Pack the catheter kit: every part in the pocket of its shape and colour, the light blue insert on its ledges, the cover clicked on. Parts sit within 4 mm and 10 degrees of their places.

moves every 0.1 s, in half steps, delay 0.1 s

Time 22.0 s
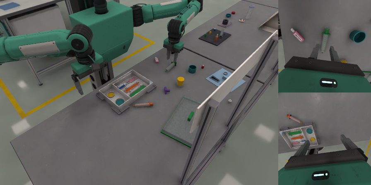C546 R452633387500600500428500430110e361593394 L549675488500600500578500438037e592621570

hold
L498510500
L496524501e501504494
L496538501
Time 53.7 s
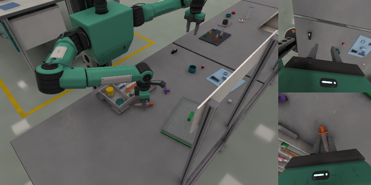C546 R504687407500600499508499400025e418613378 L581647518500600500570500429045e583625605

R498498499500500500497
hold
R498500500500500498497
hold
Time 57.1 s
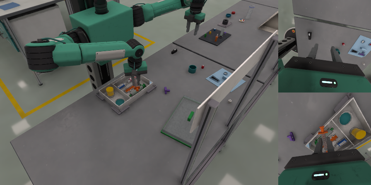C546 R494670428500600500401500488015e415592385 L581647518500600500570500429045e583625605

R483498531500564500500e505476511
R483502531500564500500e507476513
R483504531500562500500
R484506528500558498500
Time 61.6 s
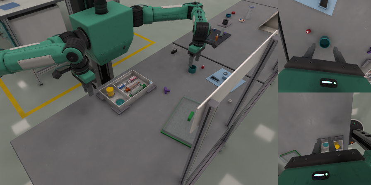C546 R440646385501600501429500571023e349611394 L581675478500600501429501430062e592632569

R432500419 L500498502500500500500
R432500419
R431500418497500503500
R432498419
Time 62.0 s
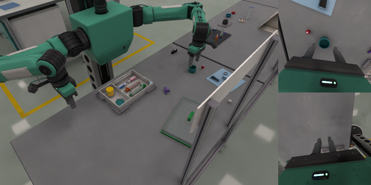C546 R427646370501600501429500571023e343619396 L581675478500600501429501430062e593632569

R440498428
R448500436
R462500453
R475498471
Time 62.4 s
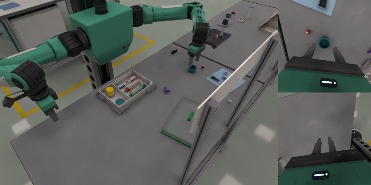C546 R413647354500600501429500571023e339625398 L581675478500600501429501430062e593632569

R489498488
hold
R500498502
hold
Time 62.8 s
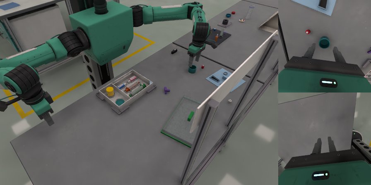C546 R412646353500600500429500571023e339626398 L581675478500600501429501430062e593632569

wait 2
R501498504 L501500504
R503496505
L501500504
hold
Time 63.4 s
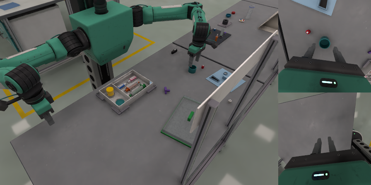C546 R413646353500600500429500571023e339625398 L582675478500600501429501430062e592632569

hold
hold
R499498502 L500506502
L500518502
L499528502
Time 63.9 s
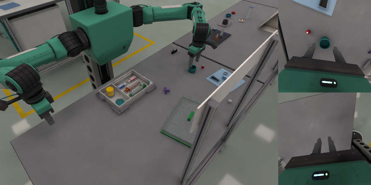C546 R412646353500600500429500571023e339626398 L582676478500600501429501430062e592632569

R500498502 L499532502
L500528502
L500522502500500500497
L500514502500500500496
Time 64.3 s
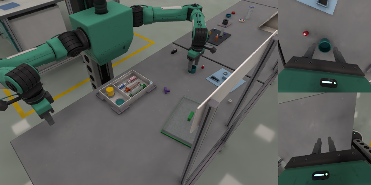C546 R412646353500600500429500571023e339626398 L582683478500600501429501430062e593635570

L500508502
L499504502498500500497
hold
L500498502500500500497
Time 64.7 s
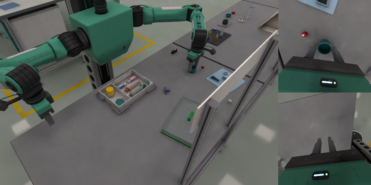C546 R412646353500600500429500571023e339626398 L582685478500600500429500430055e592636570

L500498502
L499500502500500500497
hold
L500498502500500500497
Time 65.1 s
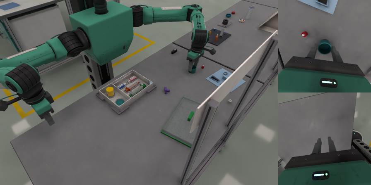C546 R412646353500600500429500571023e339626398 L581685478500600501429500430049e592636570

L500498502
L500498502500500500497
hold
hold
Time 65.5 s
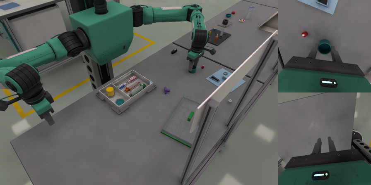C546 R412646353500600500429500571023e339626398 L582685478500600501429501430045e592636570

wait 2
L499490502
L499476502
L499458502
L498444500
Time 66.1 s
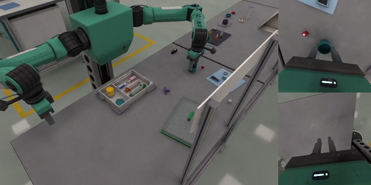C546 R412646353500600500429500571023e339626398 L582682478500600501429501430045e593634570

L488438494500504500500
L476440487500508500500e501470477
Re499492502 L457452475500514500500
L438468465500520500500
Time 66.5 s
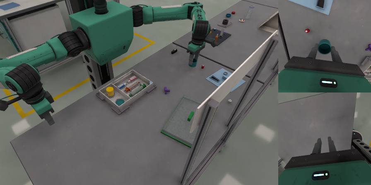C546 R412646353500600500429500571023e339626398 L579670477500600501427500432045e593630567

L422486457500524500500
L415496452500528500500
L410500449500530500500
L410498449500528500500
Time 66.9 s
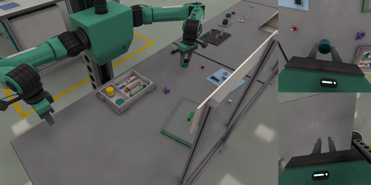C546 R412646353500600500429500571023e339625398 L563666467501600501416501446045e592628553

L410498449498528500500e484494415
L410498449498528500500e480492416
L410498449500530500500e476494413
L412500449500530500500e468496409
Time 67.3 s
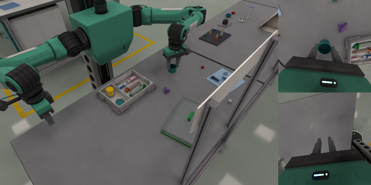C546 R412646353500600500429500571023e339625398 L544666455501600500406501465045e589626535

L412500449500528502500e465496414
L410498451499528502500
L410498449498528500500
L412498449498528500500
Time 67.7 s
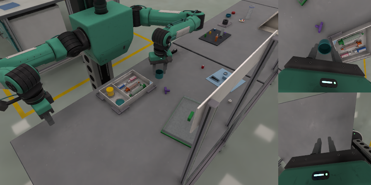C546 R412647353500600500429500571023e339625398 L524666444501600501401501487045e581625515

L412498449500530500500
L412498451500530500500e441494423
L410498451498528500500e436490427
L410500449498528500500
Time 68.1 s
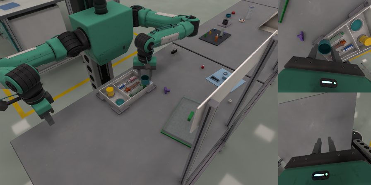C546 R412646353500600500429500571023e339625398 L505666432501600501400501509045e568624497

L410502449498528500500
L412504451498528500500
L422510455498526500500
L431514461498522500500
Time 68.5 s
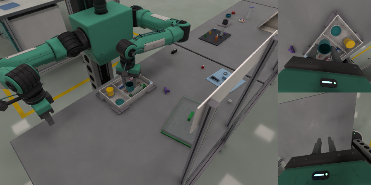C546 R412647353500600500429500571023e339625398 L485667420501600500405501530045e552624482

L450514473500516502500e451506468
L470510485500510500500e469498483
L486504495498506500500e483502490
L496500501e495502497
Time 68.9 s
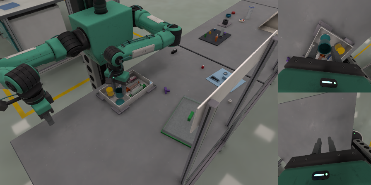C546 R412647353500600500429500571023e339625398 L473670413501600501410501543045e541625475

Le500502500
hold
L500500502
L500510502
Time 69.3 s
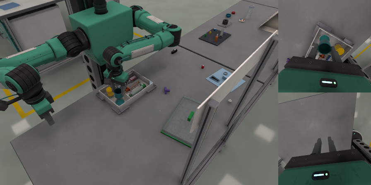C546 R412646353500600500429500571023e339624398 L473671413501600500410501543045e541625475

L501524504
L501538504
L500544502
L500540502
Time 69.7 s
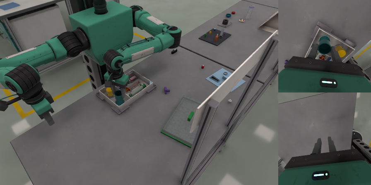C546 R412646353500600500429500571023e339624398 L473677413501600500410501543045e542629475

L500530502
L499518502
L499510502
L500506502
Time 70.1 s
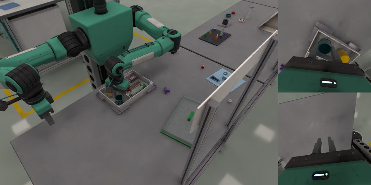C546 R412646353500600500429500571023e339624398 L473683413501600500410501543045e542632475

L500502502500500500508
hold
L501498504
hold
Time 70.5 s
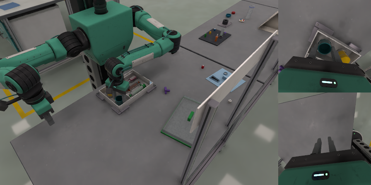C546 R412646353500600500429500571023e339625398 L473684413501600500410501543045e542633475

hold
hold
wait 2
L499486502
L499472502
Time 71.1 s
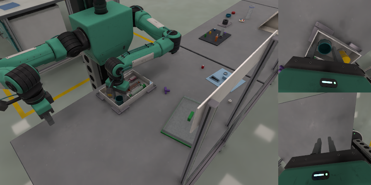C546 R412646353500600500429500571023e339624398 L473684413501600500410501543053e542633475

L500450502
L503436503e499460502
L512444507500496500500e508466508
L529464510500494500476
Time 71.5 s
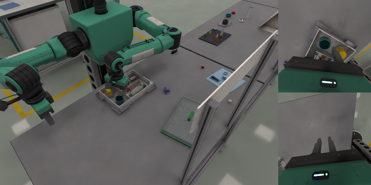C546 R412647353500600500429500571023e339625398 L473673413501600500410501543053e543626475

L553482516500490500500
L575494523500486500500
L593498529500482500500
L602498532500478500500
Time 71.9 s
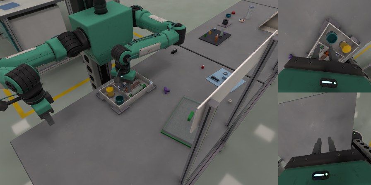C546 R412647353500600500429500571023e339624398 L484670416501600500407500536029e550625480

L604498531500478500500e565500557
L606498533500478498500e564498563
L608498532500478498500e561502566
L608500532500478500500e554506563
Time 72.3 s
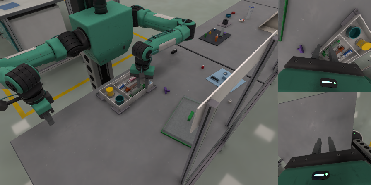C546 R412646353500600500429500571023e339624398 L507670422501600500402501520029e566626493

L606500531500478500500e550504566
L606498533500478500500
L606498533500480500500
L606498533500480500500
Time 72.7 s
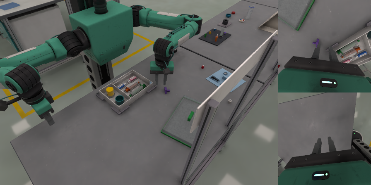C546 R412646353500600500429500571023e339624398 L530670429501600500400501503029e577627508

L606498533502478500500
L606498531502478500500e525498556
L608498530500478498500
L608498532500478498500
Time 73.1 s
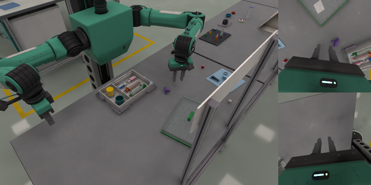C546 R412647353500600500429500571023e339625398 L557670436500600500401500485029e586628525

L606498533500478500500
L606498533500478500500
L606498533500478498500e511498538
L606498533500478498500e508492535
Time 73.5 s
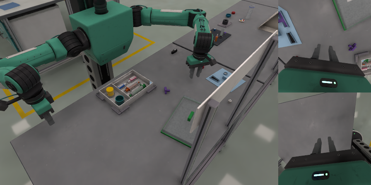C546 R413646353500600500429500571023e339625398 L577670442500600501404500471029e588629533

L606498531500480500500
L606500531500480500500
L608502532500478498500
L606508531500478498500
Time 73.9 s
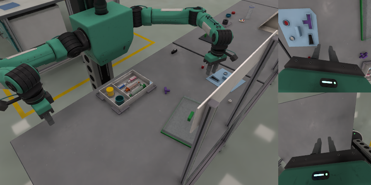C546 R412646353500600500429500571023e339625398 L601670448500600501410500456029e590628540

L595512529500480500500e500502502
L582518524500482500500e499502496
L560518519500488498500
L538516514500494498500
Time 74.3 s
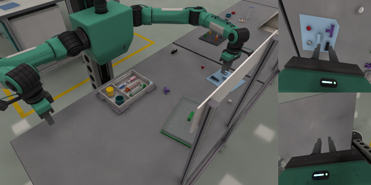C546 R412646353500600500429500571023e339625398 L623673455500600501419500442029e591629541

L518506506
L503502503500498498500
L499498502
L499498502500500500500
